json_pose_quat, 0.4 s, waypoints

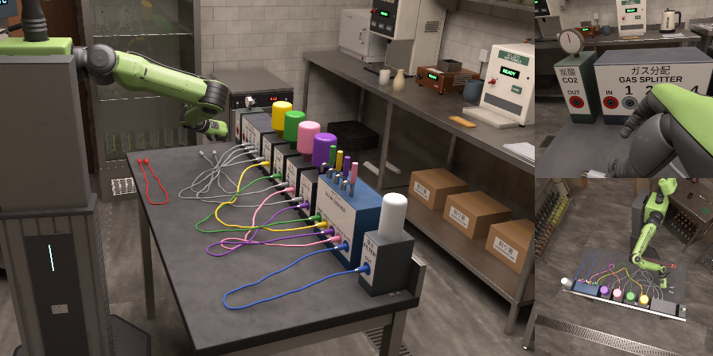R 413 -546 97, 62 -5 -78, 2 -100 8, 18, tips 15 24 124, 15 70 125, 7 44 74, -10 40 66. Base. Camera -1545 -348 845, 89 -19 -42, -19 -98 4
{"arm": {"position": [0.413, -0.546, 0.097], "rotation": [0.033, 0.944, 0.022, 0.327], "gripper": 0.018, "thumb": [0.015, 0.024, 0.124], "index": [0.015, 0.070, 0.125], "middle": [0.007, 0.044, 0.074], "ring": [-0.010, 0.040, 0.066]}, "base": [0.000, 0.000, 0.000]}

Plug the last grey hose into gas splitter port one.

{"arm": {"position": [0.411, -0.547, 0.061], "rotation": [0.001, 0.946, 0.030, 0.322], "middle": [0.006, 0.044, 0.074]}, "base": [0.000, 0.000, -0.001]}
